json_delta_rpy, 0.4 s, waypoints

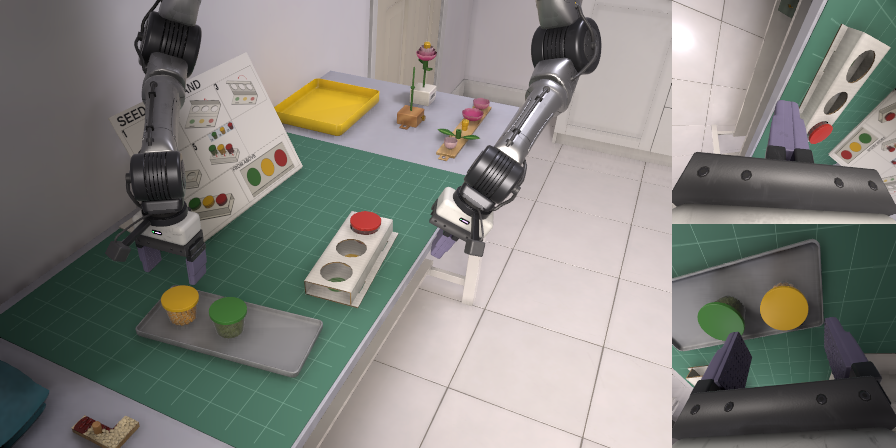R 420 -314 119, 0 0 -100, -34 -94 0, 78. L 327 135 105, -8 -42 -91, -16 -89 42, 0. Base. Camera 1251 -20 784, -82 -3 -57, -3 100 1

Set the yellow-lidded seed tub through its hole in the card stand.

{"right": {"position": {"x": -1.1, "y": 0.1, "z": -24.9}, "rotation": {"roll": 0.0, "pitch": -0.2, "yaw": 0.0}}, "left": {"position": {"x": -0.3, "y": 0.2, "z": 0.0}, "grip": 0.01}, "base": {"forward": 0.1, "left": 0.0, "turn_left": 0.0}}
